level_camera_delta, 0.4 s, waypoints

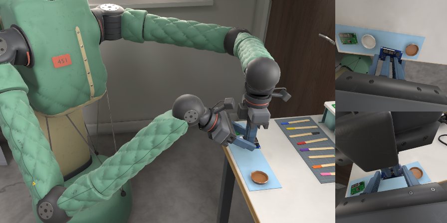R 233 572 720, 86 51 3, 3 0 -100, 59. L 237 566 716, -1 100 0, 4 0 -100, 9. Camera 658, 0 55 84, 100 0 0

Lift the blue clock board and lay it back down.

R498495500500500499490 L498496501501500500491
